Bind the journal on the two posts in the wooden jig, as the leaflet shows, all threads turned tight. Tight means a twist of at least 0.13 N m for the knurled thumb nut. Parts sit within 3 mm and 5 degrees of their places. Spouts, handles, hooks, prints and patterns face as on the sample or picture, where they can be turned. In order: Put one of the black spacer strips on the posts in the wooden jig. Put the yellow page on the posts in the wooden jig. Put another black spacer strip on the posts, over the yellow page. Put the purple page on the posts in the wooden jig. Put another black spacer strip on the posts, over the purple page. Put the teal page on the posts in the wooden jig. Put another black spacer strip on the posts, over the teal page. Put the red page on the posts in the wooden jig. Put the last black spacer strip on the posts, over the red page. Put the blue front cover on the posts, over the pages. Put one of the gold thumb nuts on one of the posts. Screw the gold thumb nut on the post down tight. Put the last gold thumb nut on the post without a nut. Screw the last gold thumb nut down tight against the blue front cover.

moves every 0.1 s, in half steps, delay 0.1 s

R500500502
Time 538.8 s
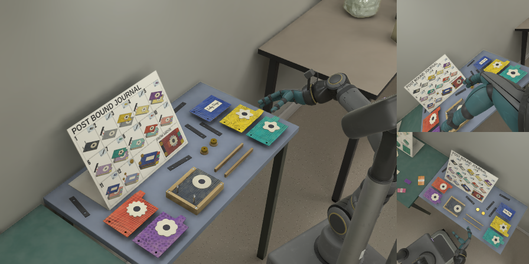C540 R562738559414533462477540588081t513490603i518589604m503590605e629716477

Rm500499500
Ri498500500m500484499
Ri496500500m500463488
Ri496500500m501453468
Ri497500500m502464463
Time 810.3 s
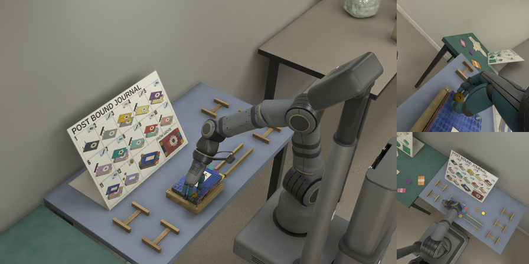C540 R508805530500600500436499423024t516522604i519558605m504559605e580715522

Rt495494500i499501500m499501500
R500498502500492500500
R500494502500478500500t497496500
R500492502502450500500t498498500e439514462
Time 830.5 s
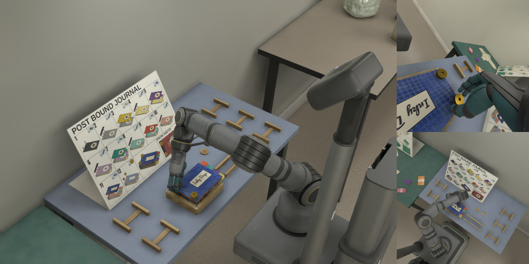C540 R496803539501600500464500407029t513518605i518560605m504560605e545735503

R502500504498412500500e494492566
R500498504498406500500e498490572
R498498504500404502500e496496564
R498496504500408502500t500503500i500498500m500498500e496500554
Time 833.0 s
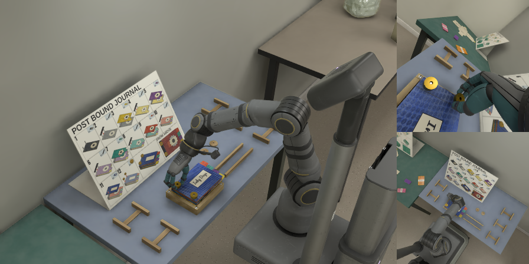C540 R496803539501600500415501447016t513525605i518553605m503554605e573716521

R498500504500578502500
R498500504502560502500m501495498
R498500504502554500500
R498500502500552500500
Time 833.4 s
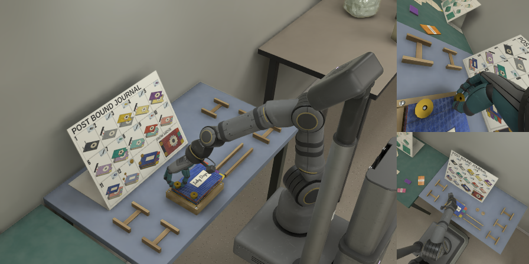C540 R496804539501600500400501498016t513525604i518553605m503554605e584714523

R498500502500552500500
R498500502500552502500t502510497i499494498m500497499
R498500504500554500500t502509498
R498500504500554500500t502510497m500496499
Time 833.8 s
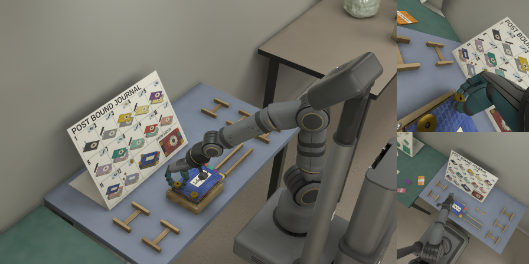C540 R496803539501600500404501529016t512525604i518553605m504555605e586714522

R498500504500566500500t503512496i499492498
R498500504502588502500t502511497i499493499
R496498506502610502500t502512496i499492498m500495498
R496500506502624502500i499491497
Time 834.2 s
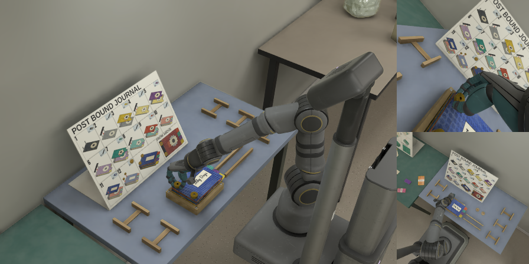C540 R495804539501600499423501563016t513525604i518554605m504555605e583714521

R498500504502628502500t502513496
R498500504500628500500i499493498m500497499
R500498504500626500500
R500500502500622500500e409544475
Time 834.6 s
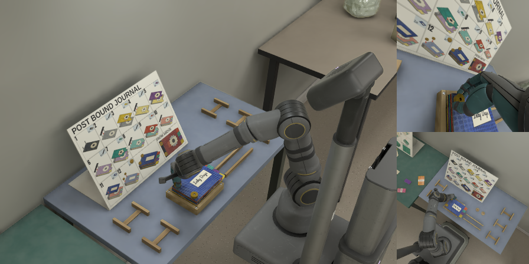C540 R495803540500600500478500598016t513524604i518552605m504554605e569718517

R500500502500608500500t501508498i500496499m500498499
R500500500500584500500t500501500i500499500m500499500
R500500502500548500500t500499500i500500499m500501500
R502500502500506500500t500498500i500501500m500501500
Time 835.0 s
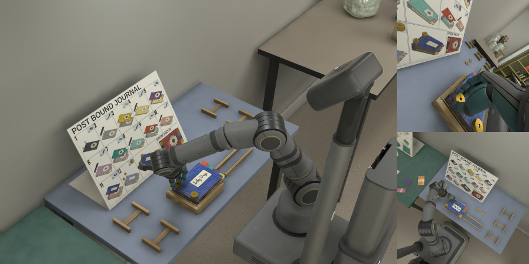C540 R495804540500600500552500586017t512524604i517554605m503555605e555725513

R502500502500464500500t501498500i500502500m500502500
R500498500500426500500t501497500i500503500m500503500
R500498500500398500500t500496500i500504500m500503500
R500498500498382500500t500497500i500503500
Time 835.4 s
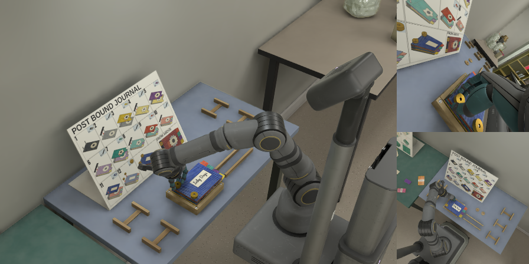C540 R495804540500600500541500591022t513521604i518556605m503557605e558723513

R502500498498376500500i500502500m500502500
R502500500500374500500i500502500
R502500498500374500500
R502498498500374500500
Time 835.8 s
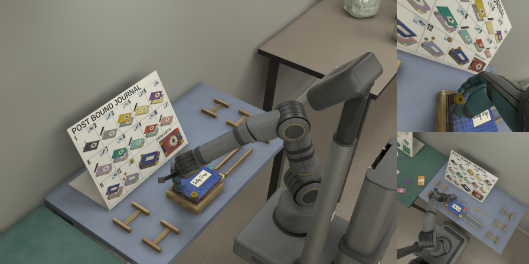C540 R495804540500600500479500598028t513519604i518559605m503559605e573716517

R502498498498386500500
R502498500500410500500
R500498502500432502500
R500498502500444502500
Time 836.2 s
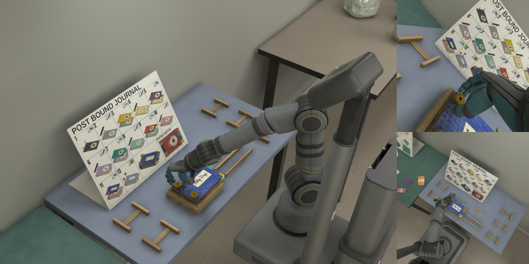C540 R495804539501600500416501554029t513519604i518560605m503560605e584714521

R500500502500446500500
R500500504500446500500
R500500504500446500500
R500498502500446500500
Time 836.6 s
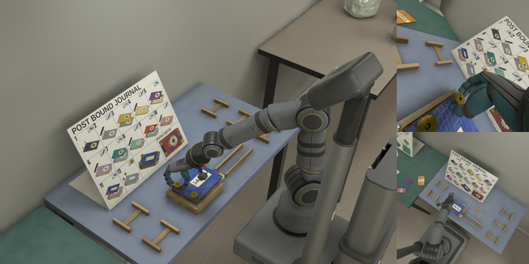C540 R496804540501600500403501523029t513519604i518560605m503560605e586714523

R500498500500446500500
R500498500498444502500
R500498500498426502500
R500498502498402502500e425512484
